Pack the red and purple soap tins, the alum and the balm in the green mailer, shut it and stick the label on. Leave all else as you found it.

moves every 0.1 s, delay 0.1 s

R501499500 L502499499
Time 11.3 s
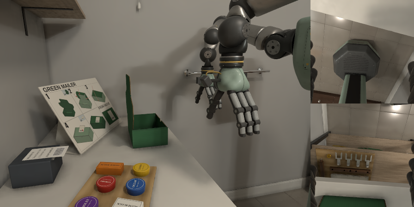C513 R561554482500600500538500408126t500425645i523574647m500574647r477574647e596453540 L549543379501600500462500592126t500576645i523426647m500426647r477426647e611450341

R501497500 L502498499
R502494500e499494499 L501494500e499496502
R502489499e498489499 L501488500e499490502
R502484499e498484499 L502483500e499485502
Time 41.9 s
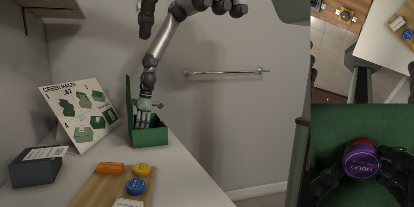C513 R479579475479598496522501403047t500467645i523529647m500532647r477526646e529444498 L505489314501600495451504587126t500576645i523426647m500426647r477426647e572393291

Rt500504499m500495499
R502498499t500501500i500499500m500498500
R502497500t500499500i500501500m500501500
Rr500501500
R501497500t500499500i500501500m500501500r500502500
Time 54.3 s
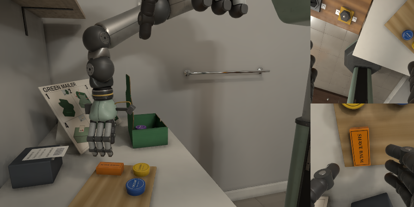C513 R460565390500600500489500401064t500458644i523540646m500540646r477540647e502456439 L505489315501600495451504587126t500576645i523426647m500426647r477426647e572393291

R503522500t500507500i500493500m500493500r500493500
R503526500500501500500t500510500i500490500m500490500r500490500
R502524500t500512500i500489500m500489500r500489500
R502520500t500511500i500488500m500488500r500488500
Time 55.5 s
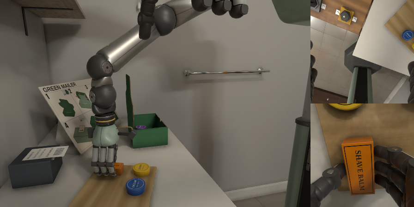C513 R460584390500600500488500401035t500471645i523523646m500524646r477523647e506467429 L505489314501600495451504587126t500576645i523426647m500426647r477426647e572393291

Rt500516495i500493498m500493498r500492497
Rt500516495i500491497m500492498r500490497
hold
Ri500491498
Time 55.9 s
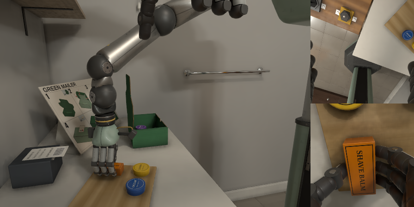C513 R460584390500600500488500401031t500474644i523523646m500523646r477523646e506467429 L505489314501600495451504587126t500576645i523426647m500426647r477426647e572393291

hold
hold
R502497500
hold
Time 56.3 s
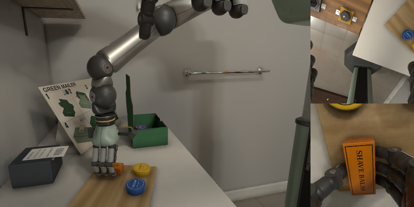C513 R460584390500600500488500401031t500474644i523523646m500523646r477523646e506467429 L505489314501600495451504587126t500576645i523426647m500426647r477426647e572393291

R502498500
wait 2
R502478500 Lt500496500i500504500m500504500r500504500
R504457501 Lt500493500i500507500m500507500r500507500
R512447507500500501500 Lt500490500i500509500m500509500r500509500
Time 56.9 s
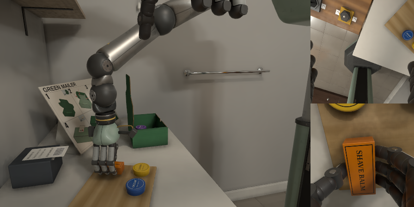C513 R460577390500600500488500401031t500474644i523523646m500523646r477523646e504462436 L505489314501600495451504587126t500573645i523429647m500429647r477429647e572393291

R525450515501500501500 Lt500490500i500510500m500510500r500510500
R539466525503500502500 Lt500491500i500510500m500510500r500510500
R549483532503500502500e507489545 Lt500492500i500511500m500511500r500511500
R552492538502499501500e511491545 Lt500494500i500511500m500511500r500511500
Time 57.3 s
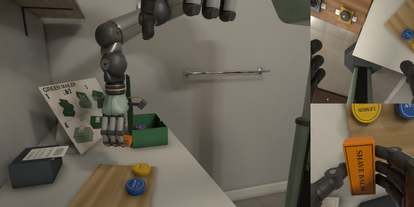C513 R470561396498600502488502401031t500474644i523523646m500523646r477523646e504455452 L505489315501600495451504587106t500563645i523440647m500440647r477440647e572393291

R548492542501498500500 Lt500494500i500511500m500511500r500511500
R535494550500496499500 Lt500493500i500511500m500511500r500511500
R520496557499495498500 Lt500492499i500511500m500511500r500511500
R510498563498495497500 Lt500491499i500511500m500511500r500511500
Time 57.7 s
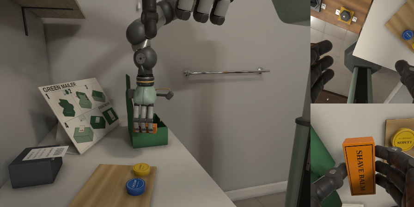C513 R490558415496600503491503400031t500474644i523523646m500523646r477523646e511450475 L505489314501600495451504587085t500556646i523453647m500453647r477453647e572393291

R502498564498495497500 Lt500491500i500512500m500512500r500512500
R498500563498495498500 Lt500490500i500512500m500512500r500512500
R496502559499496499500 Lt500490500i500512500m500512500r500512500
R495502547 Lt500490500i500507500m500507500r500507500
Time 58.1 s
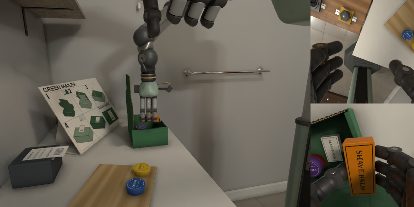C513 R491558444500600500499500400031t500474644i523523646m500523646r477523646e524443495 L505489315501600495451504587062t500546645i523467647m500467647r477467647e572393291

R495501533500499500500 Lt500490500i500506500m500506500r500506500
R497501517 Lt500489500i500504500m500504500r500504500
R499500505 Lt500488500
Lt500497499i500502499m500502499r500502499
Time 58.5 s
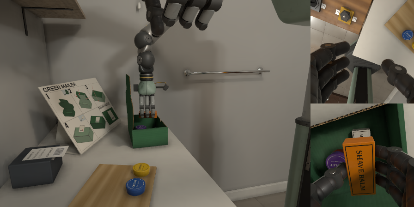C513 R489559459500600500501500400031t500474644i523523646m500523646r477523646e530440500 L505489314501600495451504587042t500535645i523475647m500475647r477475647e572393291

R502498499 Lt500491497i500506498m500506498r500506498
Lt500497500i500501500m500501500r500501500
Lt500496501i500499501m500499501r500499501
Lt500496500i500501500m500501500r500501500
